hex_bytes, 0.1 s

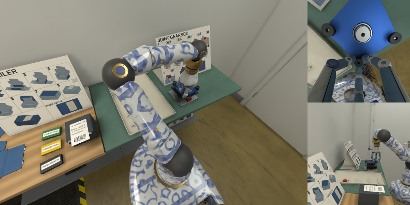R 173 512 458, 0 100 0, 77 0 -64, 18, tips 0 -17 147, 15 8 147, -15 9 146. Base. Camera 613, 0 80 60, 100 0 0

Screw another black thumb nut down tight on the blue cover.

7FA8098007FE800ABBF9E800800800800800800800800800800800800
